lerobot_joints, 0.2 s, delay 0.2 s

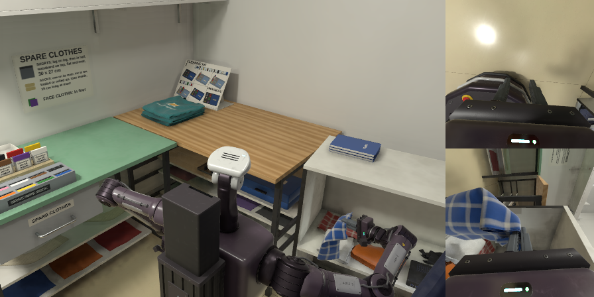R joints 62 44 -43 57 -69 44 -67, 644 -191 700, 24 96 -17, -2 18 98, 5. L joints 63 110 -120 136 -39 -29 10, 146 360 401, 0 0 -100, 100 0 0, 41. Torso joints 350. Base. Camera -708 -561 1661, 71 55 -43, 62 -79 2
{"right_j1.pos": 61.6, "right_j2.pos": 43.8, "right_j3.pos": -43.4, "right_j4.pos": 57.2, "right_j5.pos": -69.5, "right_j6.pos": 44.3, "right_j7.pos": -66.7, "right_grip.pos": 4, "left_j1.pos": 62.6, "left_j2.pos": 109.5, "left_j3.pos": -120.2, "left_j4.pos": 135.9, "left_j5.pos": -38.9, "left_j6.pos": -28.9, "left_j7.pos": 9.8, "left_grip.pos": 37, "t1.pos": 349.5, "forward.pos": 0.0, "left.pos": 0.0, "turn_left.pos": 0.0}

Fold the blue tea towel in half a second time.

{"right_j1.pos": 61.6, "right_j2.pos": 43.8, "right_j3.pos": -43.4, "right_j4.pos": 57.2, "right_j5.pos": -69.5, "right_j6.pos": 44.3, "right_j7.pos": -66.7, "right_grip.pos": 4, "left_j1.pos": 62.6, "left_j2.pos": 109.6, "left_j3.pos": -120.1, "left_j4.pos": 136.0, "left_j5.pos": -38.9, "left_j6.pos": -29.0, "left_j7.pos": 9.8, "left_grip.pos": 37, "t1.pos": 349.6, "forward.pos": 86.2, "left.pos": -12.1, "turn_left.pos": -0.1}
